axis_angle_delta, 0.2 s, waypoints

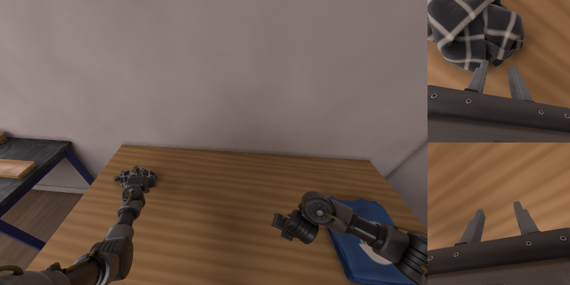R 452 -238 931, 38 -5 -93, -31 -95 -8, 51. L 629 442 849, 53 20 -82, 38 -92 2, 36. Base. Head 7 41. Camera 133 10 1648, 75 9 -66, 12 -99 0

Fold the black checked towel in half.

right position: 0.0 0.0 0.0
left position: 1.0 0.3 -1.4
base: 0.0 0.0 0.0
